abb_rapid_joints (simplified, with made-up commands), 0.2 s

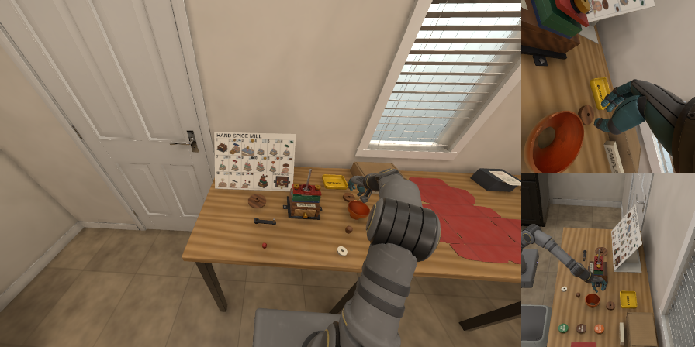R joints 21 33 -11 82 52 34 -94, 598 -219 123, 19 -27 -94, 91 40 7, 23, tips 13 22 104, 20 57 105, 5 57 105. Torso joints 538. Base. Camera 26 164 662, 78 5 -63, 6 -100 0
MoveAbsJ [20.8,33.5,-10.6,82.4,51.8,34.1,-93.7], v10, fine, tool0;
g_MoveTo 22.7;
Set_thumb [12.9,21.7,104.1];
Set_index [19.7,56.9,105.0];
Set_middle [5.2,57.2,104.7];
Set_torso [538.3];
Set_base [0.0,0.0,0.0];

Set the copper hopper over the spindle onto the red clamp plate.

MoveAbsJ [23.3,37.0,-6.0,84.3,53.9,26.7,-107.9], v200, fine, tool0;
Set_thumb [13.0,22.0,104.2];
Set_index [20.5,56.6,105.1];
Set_middle [5.2,57.4,104.8];
Set_base [0.0,-0.1,0.0];
